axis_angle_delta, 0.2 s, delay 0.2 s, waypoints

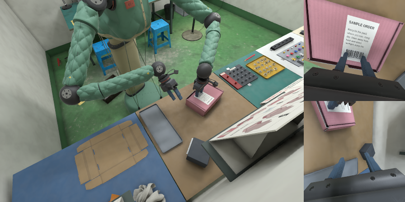R 697 -243 184, 71 -3 -71, 71 -3 71, 60. L 749 -49 80, 3 0 -100, -5 -100 0, 40. Base. Camera 990 -685 905, -45 37 -81, 73 68 -9

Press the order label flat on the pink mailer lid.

right position: 0.0 0.1 0.1
left position: 0.1 1.4 5.0; rotation: 0.95 0.22 -0.23 0.4; gripper: 6.0
base: 0.0 0.0 0.0
